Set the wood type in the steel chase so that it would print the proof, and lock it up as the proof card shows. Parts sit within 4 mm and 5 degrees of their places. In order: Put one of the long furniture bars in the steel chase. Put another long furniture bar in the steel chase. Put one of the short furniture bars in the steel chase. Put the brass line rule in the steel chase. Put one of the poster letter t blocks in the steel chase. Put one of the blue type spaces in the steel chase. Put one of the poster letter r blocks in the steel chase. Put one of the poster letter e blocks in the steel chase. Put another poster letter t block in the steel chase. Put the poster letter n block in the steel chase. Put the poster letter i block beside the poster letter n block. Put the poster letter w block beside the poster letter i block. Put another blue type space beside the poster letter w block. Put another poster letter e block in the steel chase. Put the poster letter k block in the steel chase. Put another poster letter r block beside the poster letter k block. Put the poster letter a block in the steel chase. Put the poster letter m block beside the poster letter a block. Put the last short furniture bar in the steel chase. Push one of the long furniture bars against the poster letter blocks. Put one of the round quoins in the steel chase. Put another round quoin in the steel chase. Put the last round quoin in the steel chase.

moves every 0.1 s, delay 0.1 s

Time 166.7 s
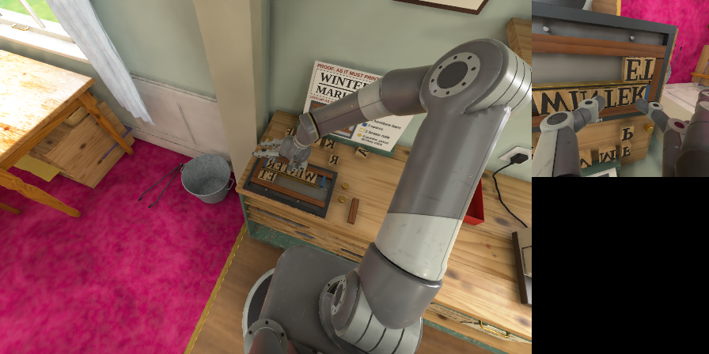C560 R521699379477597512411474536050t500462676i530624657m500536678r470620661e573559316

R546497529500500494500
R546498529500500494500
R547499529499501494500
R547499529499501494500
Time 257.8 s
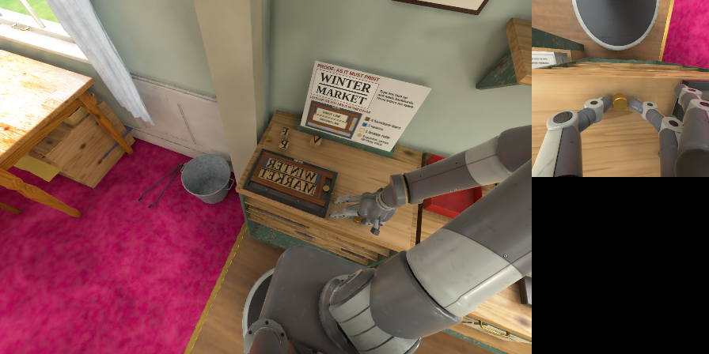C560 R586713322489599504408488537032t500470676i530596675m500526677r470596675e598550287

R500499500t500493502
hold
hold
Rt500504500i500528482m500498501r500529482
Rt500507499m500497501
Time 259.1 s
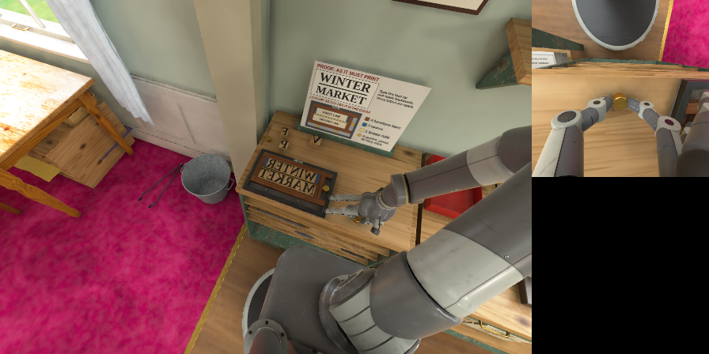C560 R586712322489599504408488538021t500476676i530623658m500520678r470622660e599550287

Rt500514495i500492506r500492506
Ri500492506r500494504
R500497500i500492506r500495504
R500493500i500492505r500493504
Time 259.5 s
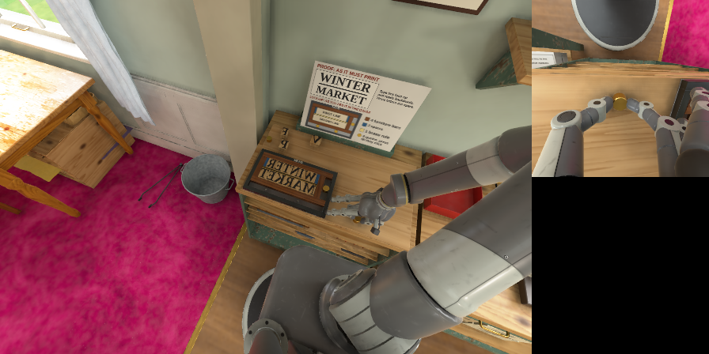C560 R586712322489599505408488538019t500477676i530612667m500520678r470610668e599550286

R500489500i500492505r500493504
R500486500i500492505r500495503
R500484500i500492505r500495503
R498484500i500493504r500495503
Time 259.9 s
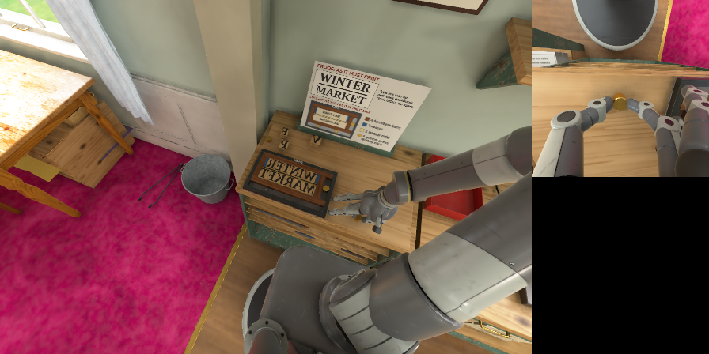C560 R586706322489599505408488538019t500477676i530603673m500520678r470604672e597546281

R489487503
R478490507
R465492513
R455493516i500498501
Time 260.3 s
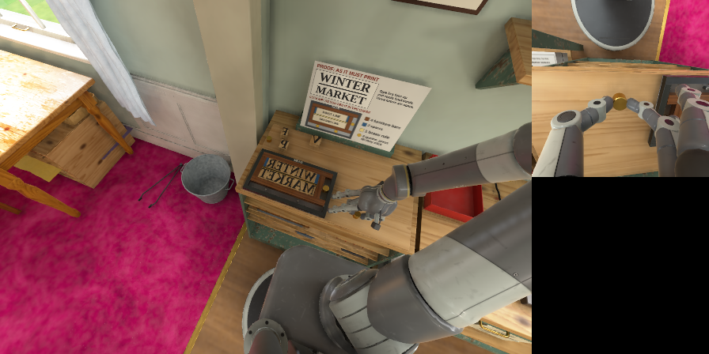C560 R579702324489599505408488538019t500477676i530599675m500520678r470600675e591543282

R450494517
R448495518
R447498518
R447501518
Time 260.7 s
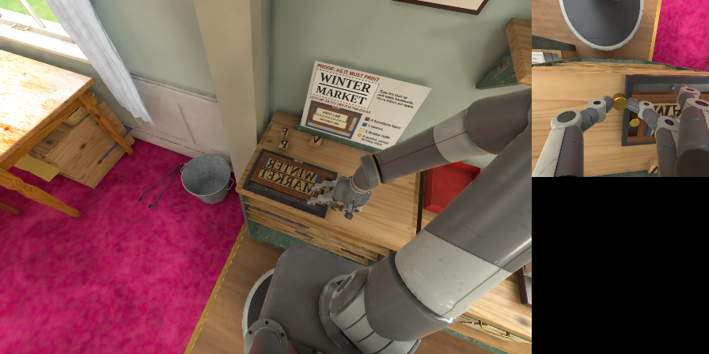C560 R557699332489599504408488538019t500477676i530597676m500520678r470600675e576541292

R448503518
R453505516
R463507513
R474507509
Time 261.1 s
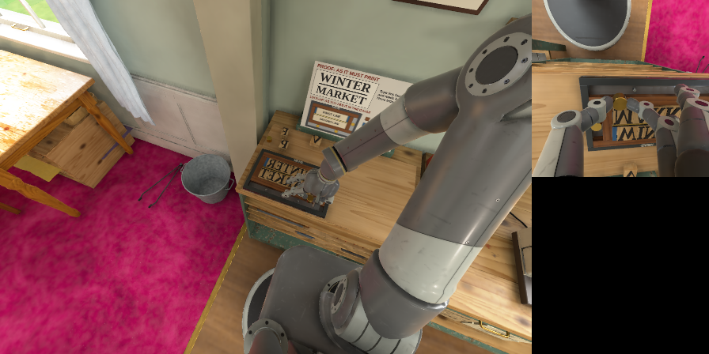C560 R535701339489599504408488538019t500477676i530597676m500520678r470600675e563543303

R486504504
R496501501
hold
hold
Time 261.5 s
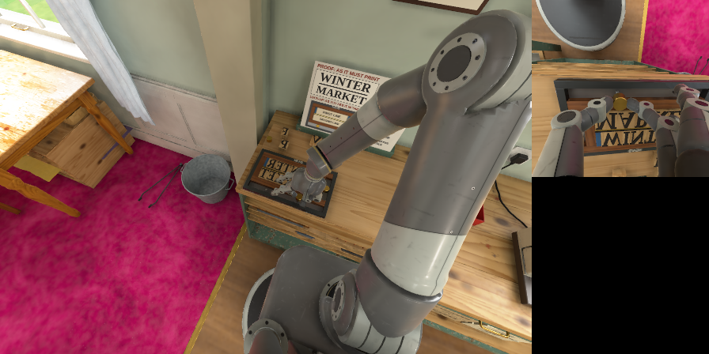C560 R530703341489599504408488538019t500477676i530597676m500520678r470600675e560544305

R500505500
R500510500
R501511500
R501509500
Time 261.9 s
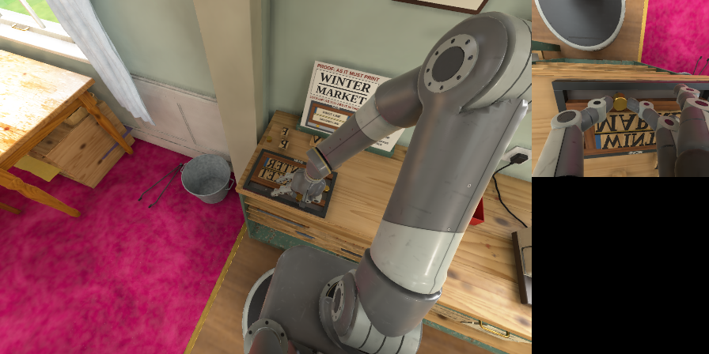C560 R530706341489599504408488538019t500477676i530597676m500520678r470600675e559546308

R500505499
R500503500
R500503500
R500504500
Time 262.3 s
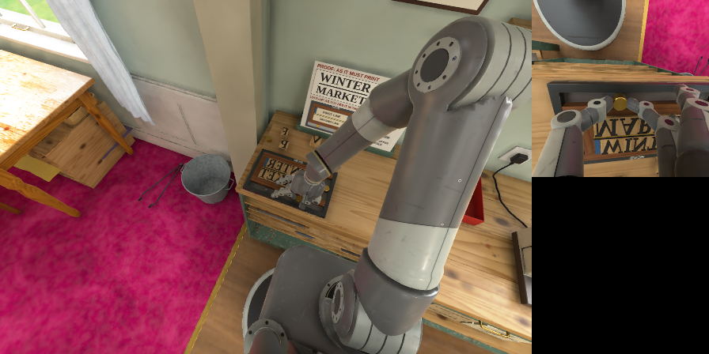C560 R530709342489599504408488538019t500477676i530597676m500520678r470600675e558548309

R500504499
R500504499
R500505500
R500505500
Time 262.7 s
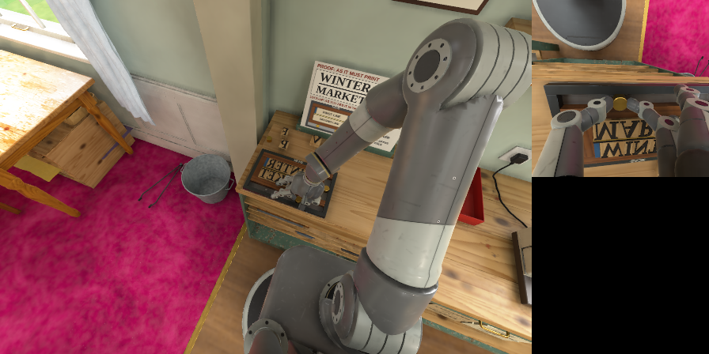C560 R530711341489599505408488538019t500477676i530597676m500520678r470600675e557549311

R500505500
R500505499
R500505499
hold
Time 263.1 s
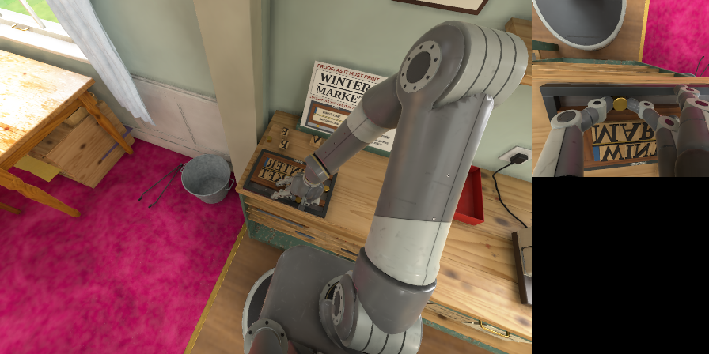C560 R530712342489599505408488537019t500477675i530597676m500520677r470600675e556550312

hold
R500501499t500511497i500499500m500482494
R500498499t500509497m500484494
R500497499i500499500m500486495
R500495499t500508497i500498500
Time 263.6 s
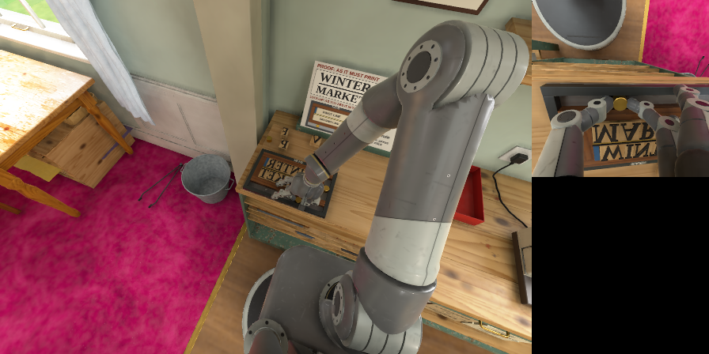C560 R530711341489599505408488538020t500477676i530596676m500520678r470600675e557549311

Rt500508498m500487496
Rt500507498
Rm500488496
Rm500488495
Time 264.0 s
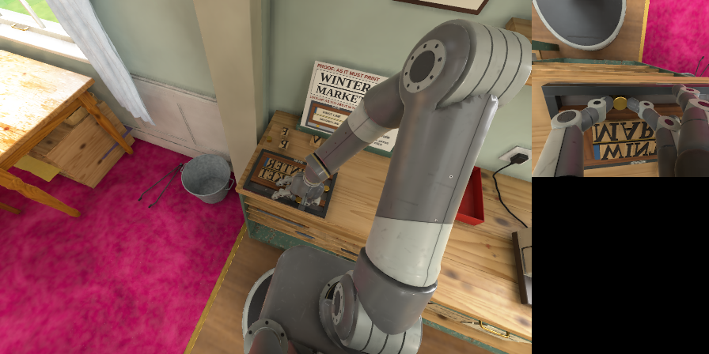C560 R530711341489599504408488538021t500476676i530594676m500521678r470600675e557549311

Rt500506498m500491496
Rt500502499m500497499
Rt500499500m500501500
Rt500498500m500502500
Rt500497500m500503500
Rt500495500m500504500
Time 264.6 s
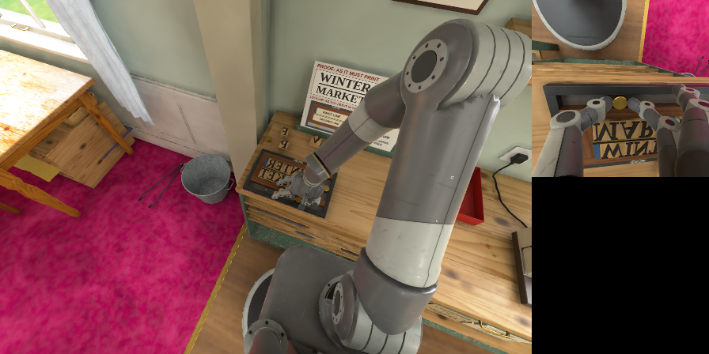C560 R530710341489599505408488538025t500474676i530594676m500523679r470600675e557549311

Ri500514493m500505500r500512493
Rt500498500i500517491m500503500r500514491
Ri500521488r500514491
Ri500515490r500510493
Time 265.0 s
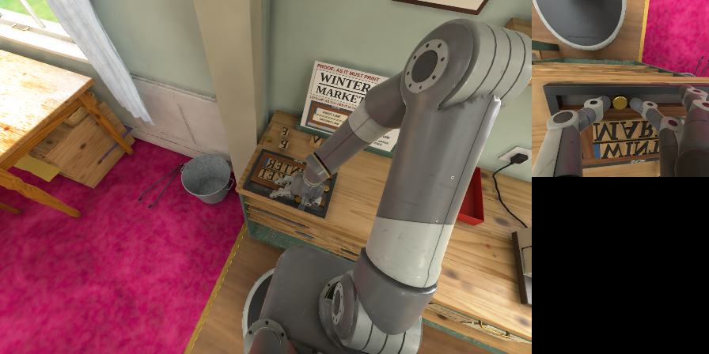C560 R530710341489599505408488538032t500471676i530610668m500527679r470612667e557549311

Ri500512491r500511491
R500495500i500509493m500500499
R500489500i500507495
R501485500r500505496
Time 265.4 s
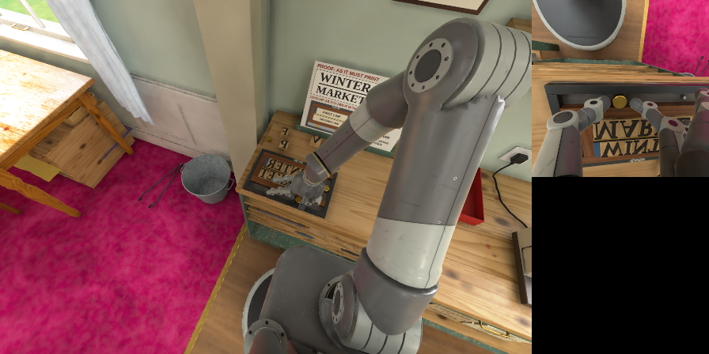C560 R530707341489599505408488538032t500471676i530624657m500527678r470619662e558547309

R500484501500499500500
R496488511500496500500
R492492522500492500500i500501499r500505496
R488494535499487500500i500502498
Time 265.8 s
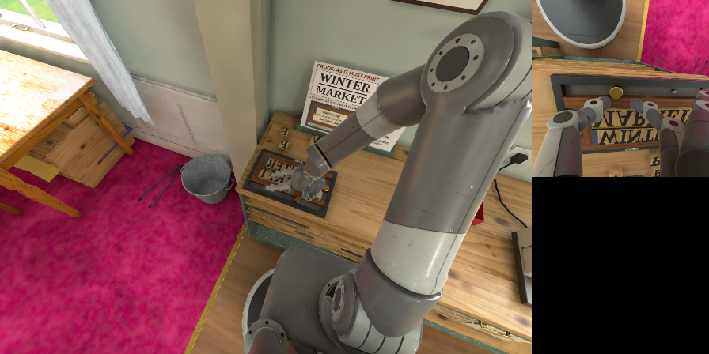C560 R528702348489599504405488529032t500471676i530623659m500527678r470623658e561546306

R484495545499483500500r500502498
R482495551500481501500
R481495554500481501500
R481496554501481500500
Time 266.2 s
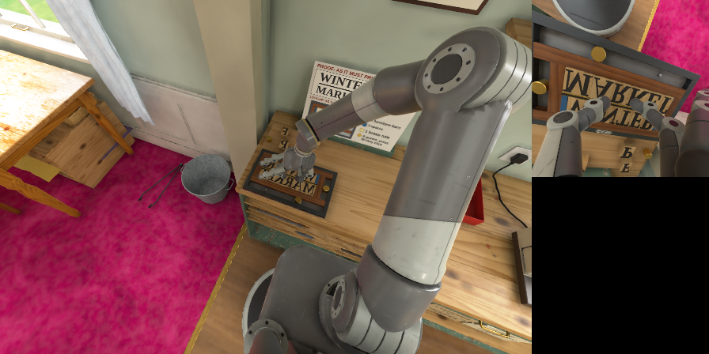C560 R521700368488599500401488504032t500471676i530623659m500527678r470624657e566556316

R481497554501480500500
R480498554501480500500
R481499554501480500500
R481500553501480500500
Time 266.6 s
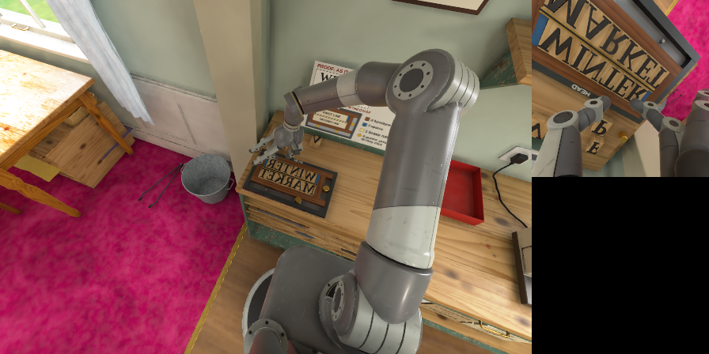C560 R512699392488599496404487473032t500471676i530623659m500527678r470624657e563571328

R482501551501481500500
R483501547501483500500
R485502544501485500500
R487503538501487500500
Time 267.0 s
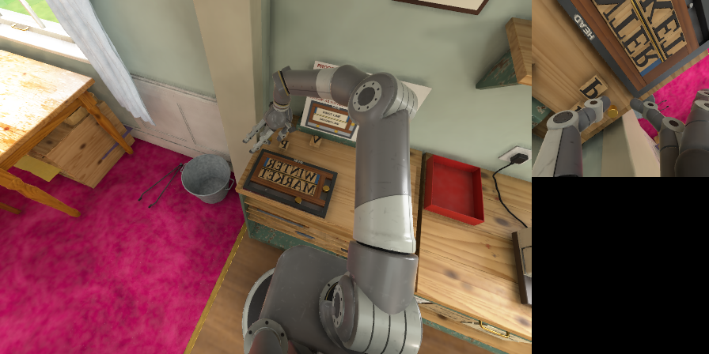C560 R504700415489599492417487447032t500471676i530623659m500527678r470624657e552589338

R489504531502489500500
R493503521502493500500
hold
R500500502501499500500
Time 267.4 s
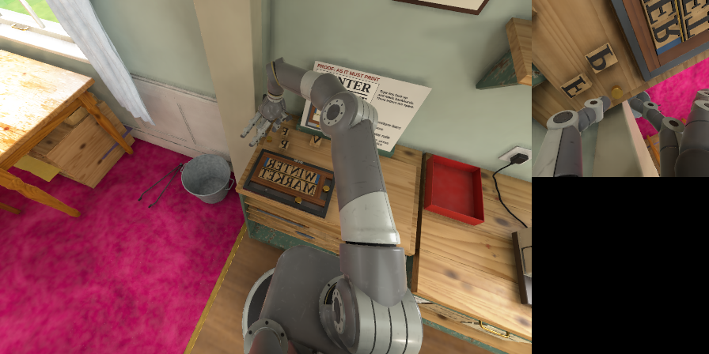C560 R502701422490599492422487439032t500471676i530623659m500527678r470624657e544600341

R500499500
hold
R500504500
R500513500
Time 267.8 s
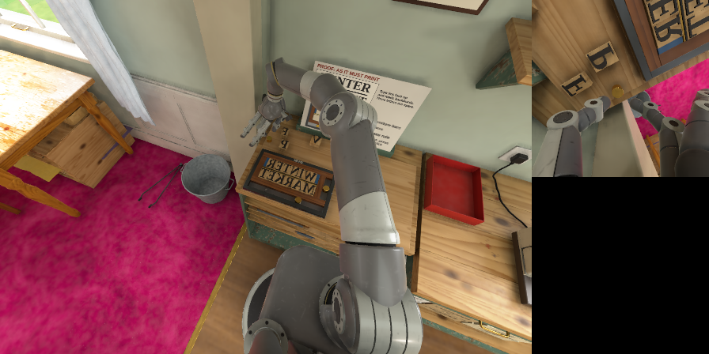C560 R502702422490599492422487439032t500471676i530623659m500527678r470624657e544601341

R500520500
R499521500
R500516501
R501511500
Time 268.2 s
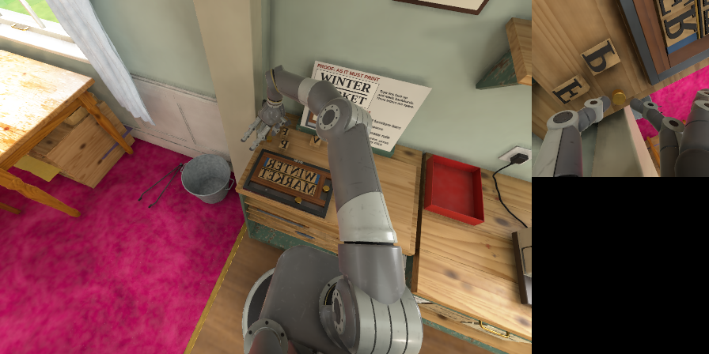C560 R501710422490599492422487439032t500471676i530623659m500527678r470624657e543606342

R500507500t500502499i500502498m500498500
R500505500t500506498i500500499m500492498r500497503
Rt500503499i500502498m500498499r500500499
Rt500507499i500500499m500492498r500497503
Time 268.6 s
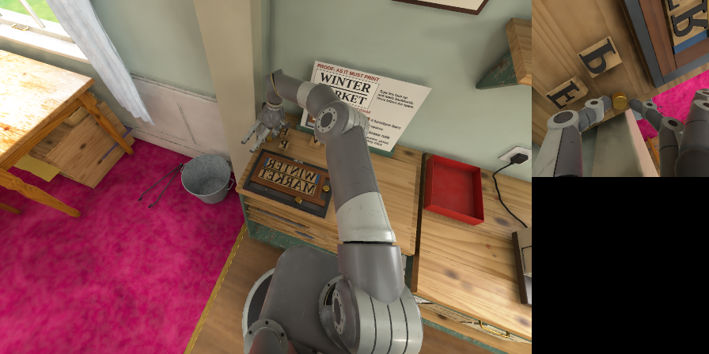C560 R501712422490599492422487439025t500474675i530620661m500523677r470623659e542608342

Rt500500501i500504496m500500501r500501499
Rt500504499i500502498m500492498r500500499
Rt500509497i500499500m500485495r500497502
Rt500511496i500496503m500482493r500493506
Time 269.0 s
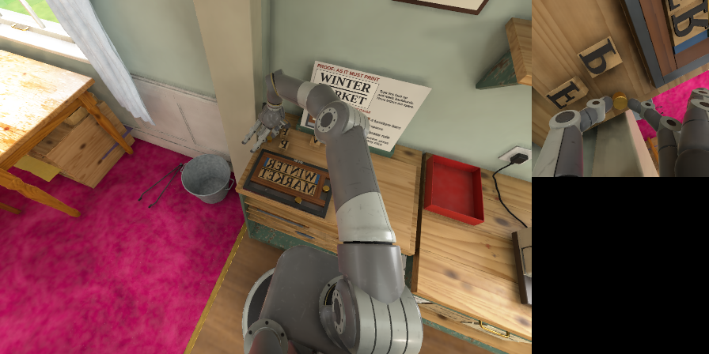C560 R501712422490599492422487439021t500476675i530618663m500520677r470618662e542607342

Rt500513496i500494504m500482494r500493505
Ri500496503m500483494r500495504
Ri500498501r500496503
Rr500494504
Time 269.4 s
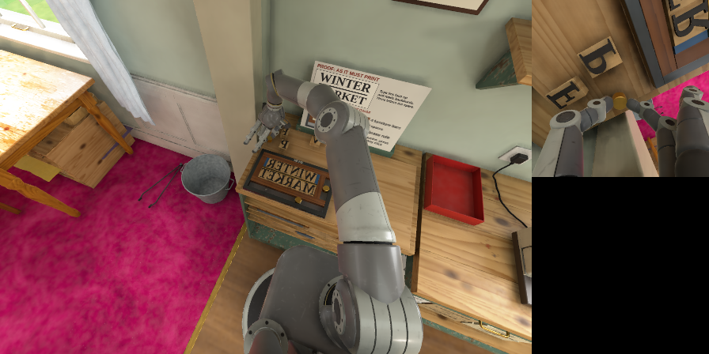C560 R501712422490599492422488439020t500477675i530607671m500520677r470611668e542608342

R500498500i500501499r500496502
R500495500
R500491500r500498501
R500487499i500504497r500494503
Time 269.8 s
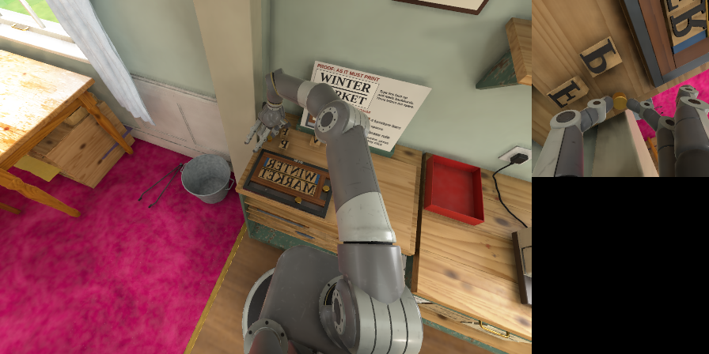C560 R501710422490599492422488439020t500477675i530604673m500520677r470606671e543606342

R500484499
R500483500
R500485494500503500500r500495502
R500488481500509500500
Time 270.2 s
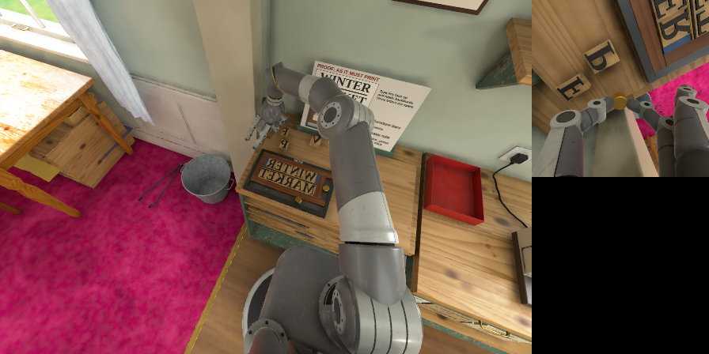C560 R501704421490599493421488440020t500477675i530602674m500520677r470600674e544600340

R499491468500514500500r500495502e522463490
R498492459499517500500e523460486
R498493455499519500500
R498494451499522500500
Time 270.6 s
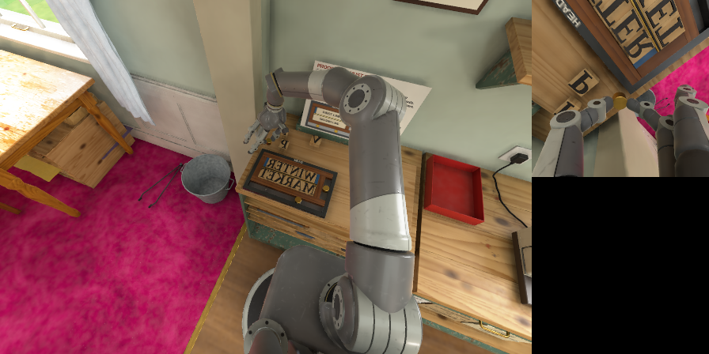C560 R500700402489599496407488466020t500477675i530602674m500520677r470596676e553582335

R498495446499524500500
R498497441499525500500
R497500437499527500500
R496502437499528500500
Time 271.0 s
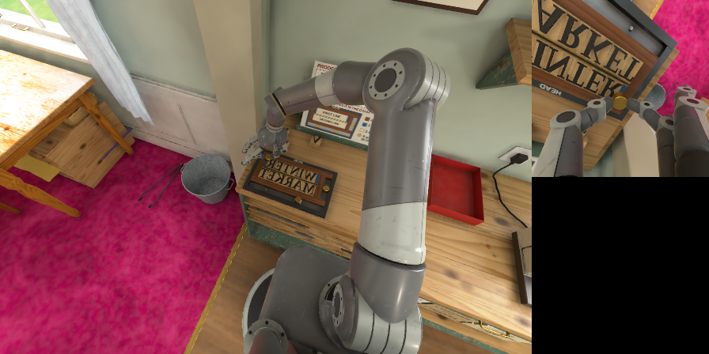C560 R499700379488599501401488500020t500477675i530602674m500520677r470595676e554563324

R497504439499527500500
R498506448499522500500
R498507461499517500500
R499505477499510500500
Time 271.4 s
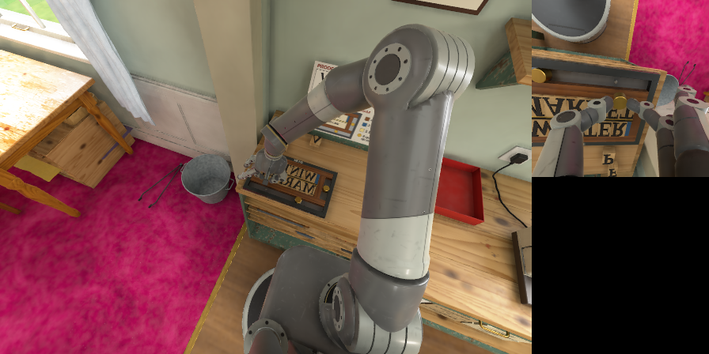C560 R498702355489599505408488536020t500477675i530602674m500520677r470595676e545551315

R500502491499504500500
hold
R500500500
hold
